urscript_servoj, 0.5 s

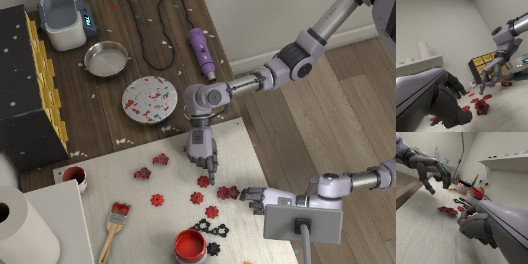R joints 48 -11 57 39 -79 -46, 667 -5 788, -4 33 -94, 53 81 25, 0, tips 33 79 95, 26 106 124, 5 40 64, -11 38 59, -27 36 55. L joints 11 5 106 55 -45 -29, 612 148 825, 54 -53 -65, -66 22 -72, 34, tips 15 -22 125, 23 -71 126, 5 -71 125, -11 -40 66, -27 -37 60. Torso joints 390. Base. Camera 951 748 2402, -16 -47 -87, -91 40 -5
servoj([0.8441, -0.1951, 0.9972, 0.6754, -1.3849, -0.7969]) # right
rq_move(255) # right
set_thumb([0.033, 0.079, 0.095]) # right
set_index([0.026, 0.106, 0.124]) # right
set_middle([0.005, 0.040, 0.064]) # right
set_ring([-0.011, 0.038, 0.059]) # right
set_little([-0.027, 0.036, 0.055]) # right
servoj([0.1939, 0.0841, 1.8525, 0.9539, -0.7869, -0.5073]) # left
rq_move(164) # left
set_thumb([0.015, -0.022, 0.125]) # left
set_index([0.023, -0.071, 0.126]) # left
set_middle([0.005, -0.071, 0.125]) # left
set_ring([-0.011, -0.040, 0.066]) # left
set_little([-0.027, -0.037, 0.060]) # left
set_torso([0.390])
set_base([0.000, 0.000, 0.0000])

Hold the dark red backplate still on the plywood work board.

servoj([0.8619, -0.1946, 0.9546, 0.6951, -1.3714, -0.8249]) # right
set_thumb([0.034, 0.078, 0.095]) # right
set_index([0.026, 0.110, 0.122]) # right
set_ring([-0.011, 0.037, 0.060]) # right
set_little([-0.027, 0.037, 0.055]) # right
servoj([0.1950, 0.0855, 1.8346, 0.9948, -0.7706, -0.5491]) # left
rq_move(165) # left
set_ring([-0.011, -0.040, 0.067]) # left
